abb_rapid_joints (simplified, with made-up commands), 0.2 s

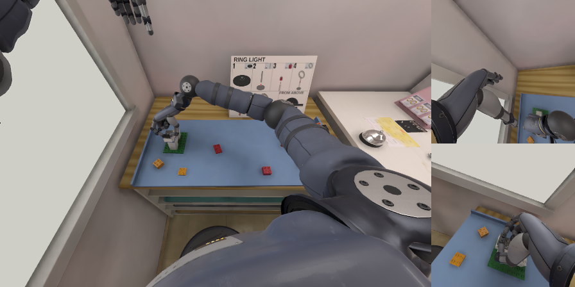R joints 68 26 -68 81 97 -64 -11, 540 4 976, -31 18 -93, 45 89 3, 16, tips 17 25 107, 17 66 110, 6 45 63, -10 43 56, -22 41 51. L joints 115 -8 -76 40 67 -96 54, 649 -45 1311, 0 0 -100, -98 -18 0, 96, tips 15 12 123, 21 -106 124, 4 -106 125, -13 -107 122, -28 -104 102. Torso joints 725. Head -24 53. Camera 118 -30 1428, 55 -24 -80, -40 -92 0
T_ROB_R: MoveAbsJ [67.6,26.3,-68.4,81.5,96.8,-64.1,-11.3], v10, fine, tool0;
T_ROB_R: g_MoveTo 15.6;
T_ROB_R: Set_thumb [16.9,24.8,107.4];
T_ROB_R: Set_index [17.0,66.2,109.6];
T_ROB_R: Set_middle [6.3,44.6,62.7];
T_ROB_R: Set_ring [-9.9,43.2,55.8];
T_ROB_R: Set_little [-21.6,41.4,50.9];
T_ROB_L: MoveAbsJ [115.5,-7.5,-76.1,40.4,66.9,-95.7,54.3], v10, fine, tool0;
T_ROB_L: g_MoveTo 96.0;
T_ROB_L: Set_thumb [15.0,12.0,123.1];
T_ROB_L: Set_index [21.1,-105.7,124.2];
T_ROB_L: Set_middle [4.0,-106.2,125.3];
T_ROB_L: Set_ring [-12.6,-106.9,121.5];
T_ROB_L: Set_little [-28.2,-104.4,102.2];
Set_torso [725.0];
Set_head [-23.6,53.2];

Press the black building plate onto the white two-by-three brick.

T_ROB_R: MoveAbsJ [67.5,27.3,-69.3,82.4,96.7,-62.1,-8.1], v20, fine, tool0;
T_ROB_R: g_MoveTo 0.3;
T_ROB_R: Set_thumb [16.6,32.3,103.5];
T_ROB_R: Set_index [20.3,53.2,103.3];
T_ROB_R: Set_ring [-10.0,43.5,55.5];
T_ROB_R: Set_little [-20.9,40.6,51.6];
T_ROB_L: MoveAbsJ [115.3,-7.3,-76.1,41.0,66.8,-95.7,54.6], v20, fine, tool0;
Set_torso [726.9];
